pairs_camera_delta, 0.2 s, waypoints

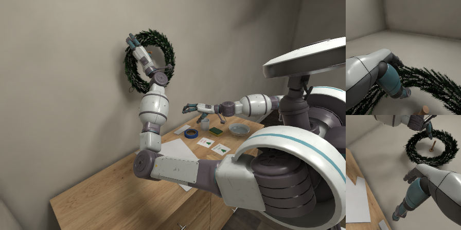R 132 10 1263, -61 45 65, -76 -56 -32, 115, tips 22 -10 153, 30 125 155, 6 125 155. L -197 -394 1005, -36 -70 62, 50 41 76, 76, tips 21 -14 153, 29 -118 156, 6 -103 155. Camera 805, -7 -89 -44

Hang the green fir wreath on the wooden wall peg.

R: position x=+1 y=+0 z=-1 rotation rx=+0.0 ry=-0.5 rz=-0.1 grip=+1 thumb thumb_x=+0 thumb_y=+1 thumb_z=+0 index index_x=+0 index_y=+0 index_z=+0 middle middle_x=+0 middle_y=+0 middle_z=+0 | L: position x=-29 y=-3 z=+32 rotation rx=+1.3 ry=+0.7 rz=+1.3 grip=-15 thumb thumb_x=+3 thumb_y=-30 thumb_z=-4 index index_x=-1 index_y=+13 index_z=+2 middle middle_x=+0 middle_y=+14 middle_z=-3
